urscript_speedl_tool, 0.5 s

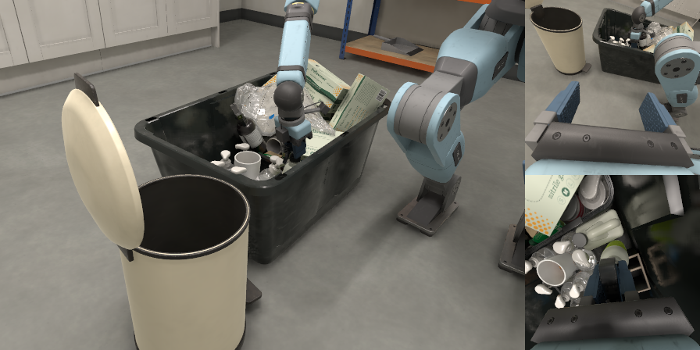R 121 538 1004, 21 96 17, 61 1 -79, 21. L 454 300 564, -74 40 54, 58 -3 81, 94. Camera 805, 3 53 85, 100 -5 0

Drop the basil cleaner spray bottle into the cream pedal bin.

speedl(in_tool([0.055, 0.000, -0.221, 0.04, -0.03, 0.03]), a=5) # right
rq_move(252) # right
speedl(in_tool([0.000, 0.000, 0.000, 0.00, 0.00, 0.00]), a=5) # left
rq_move(0) # left
